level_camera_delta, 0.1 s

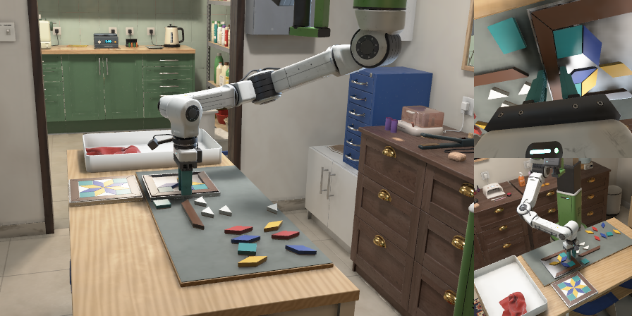R -135 527 1470, 0 100 0, -28 0 96, 29. Base. Camera 565, 1 28 96, 100 -2 0

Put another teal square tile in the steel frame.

R501492500 B500500500
